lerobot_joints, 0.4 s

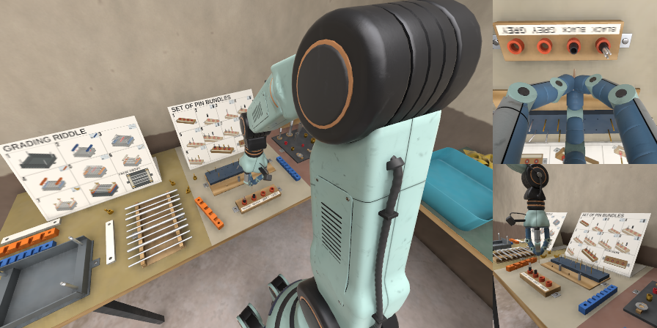R joints 19 7 118 5 45 -71, 362 -124 115, 1 0 -100, 65 76 1, 0, tips 0 -8 146, 5 3 146, -7 4 146. Torso joints 237. Base. Camera 38 160 638, 56 -44 -71, -62 -79 0
{"j1.pos": 18.8, "j2.pos": 6.8, "j3.pos": 118.5, "j4.pos": 4.6, "j5.pos": 45.2, "j6.pos": -71.0, "grip.pos": 0, "thumb_x.pos": 0.0, "thumb_y.pos": -8.2, "thumb_z.pos": 146.3, "index_x.pos": 5.2, "index_y.pos": 3.1, "index_z.pos": 146.2, "middle_x.pos": -6.6, "middle_y.pos": 4.0, "middle_z.pos": 146.1, "t1.pos": 237.5, "forward.pos": 0.0, "left.pos": 0.0, "turn_left.pos": 0.0}

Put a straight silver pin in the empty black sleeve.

{"j1.pos": 19.3, "j2.pos": 5.9, "j3.pos": 119.8, "j4.pos": 5.1, "j5.pos": 45.1, "j6.pos": -72.0, "grip.pos": 0, "thumb_x.pos": 0.0, "thumb_y.pos": -3.4, "thumb_z.pos": 144.1, "index_x.pos": -0.8, "index_y.pos": -0.2, "index_z.pos": 142.5, "middle_x.pos": -1.0, "middle_y.pos": 0.0, "middle_z.pos": 142.7, "t1.pos": 237.5, "forward.pos": 0.0, "left.pos": 0.0, "turn_left.pos": 0.0}
